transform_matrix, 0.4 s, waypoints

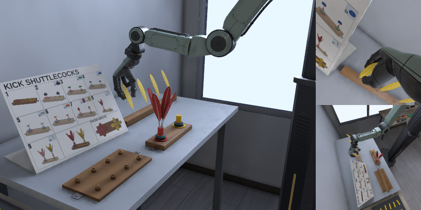R 562 369 958, -29 -13 -95, 82 47 -32, 28, tips 20 33 149, 31 80 150, 9 79 150, -13 48 80. Base. Camera -632 945 1344, 81 -49 -31, -52 -85 1
matrix: -0.487 0.823 -0.293 0.562 0.873 0.470 -0.131 0.369 0.030 -0.320 -0.947 0.958; gripper: 0.028; thumb: 0.020 0.033 0.149; index: 0.031 0.080 0.150; middle: 0.009 0.079 0.150; ring: -0.013 0.048 0.080
base: 0.000 0.000 0.000

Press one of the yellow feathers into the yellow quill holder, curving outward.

matrix: -0.487 0.856 -0.175 0.590 0.873 0.484 -0.060 0.376 0.034 -0.182 -0.983 1.017; index: 0.030 0.080 0.149
